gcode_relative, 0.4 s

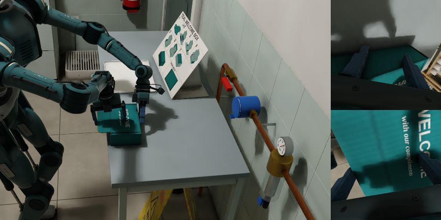R 428 -32 850, 14 2 -99, 98 13 14, 110. L 556 8 825, 0 -57 -82, 10 -82 57, 60. Base. Camera 561 -1388 1948, 5 80 -60, 100 -1 7

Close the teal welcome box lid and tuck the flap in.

T1 G91 G1 X9.0 Y0.9 Z13.0 A0.5 B-3.6 C-0.2 S109.6
